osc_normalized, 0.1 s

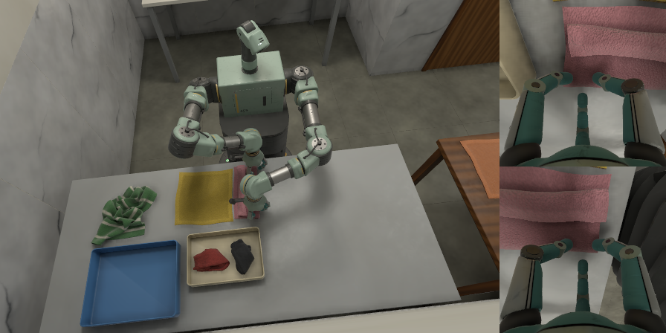R 316 -26 837, 0 0 -100, -86 51 0, 35, tips 0 -26 146, 22 13 146, -22 13 146. L 517 -39 835, 0 1 -100, -87 -49 -1, 35, tips 0 26 146, 22 -13 146, -22 -13 146. Base. Camera 955 -42 2029, -48 0 -88, 9 99 -5

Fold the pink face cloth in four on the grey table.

[0.001, 0.004, -0.025, 0.000, 0.000, 0.000, 0.50, 0.000, 0.000, 0.000, 0.000, 0.000, 0.000, 0.000, 0.000, 0.000, 0.003, 0.000, -0.019, 0.000, 0.000, 0.000, 0.50, 0.000, 0.000, 0.000, 0.000, 0.000, 0.000, 0.000, 0.000, 0.000, 0.000, 0.000, 0.000]
